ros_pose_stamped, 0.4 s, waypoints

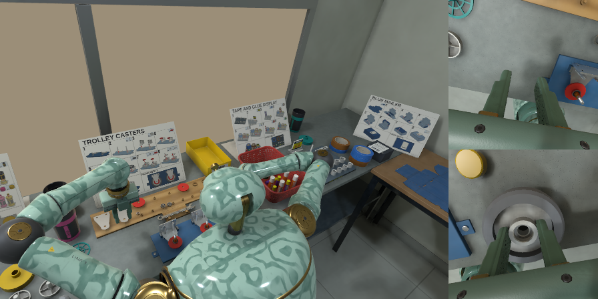R 386 -264 52, 1 0 -100, -1 -100 0, 34. L 475 204 174, -1 1 -100, -1 -100 -1, 31. Base. Camera -184 315 926, 64 -50 -58, -55 -83 10
right_pose: {position: {x: 0.3861, y: -0.2636, z: 0.0516}, orientation: {x: 1.000, y: -0.006, z: 0.003, w: 0.000}}
right_gripper: {position: 0.0336}
left_pose: {position: {x: 0.4749, y: 0.2041, z: 0.1744}, orientation: {x: -1.000, y: 0.005, z: 0.006, w: 0.003}}
left_gripper: {position: 0.0306}
base: {forward: 0.0000, left: 0.0000, turn_left: 0.000}

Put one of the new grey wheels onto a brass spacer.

right_pose: {position: {x: 0.3862, y: -0.2404, z: 0.1228}, orientation: {x: 1.000, y: -0.006, z: 0.002, w: 0.001}}
right_gripper: {position: 0.0007}
left_pose: {position: {x: 0.4747, y: 0.2043, z: 0.1745}, orientation: {x: -1.000, y: 0.005, z: 0.006, w: 0.003}}
base: {forward: 0.0000, left: -0.0002, turn_left: 0.000}
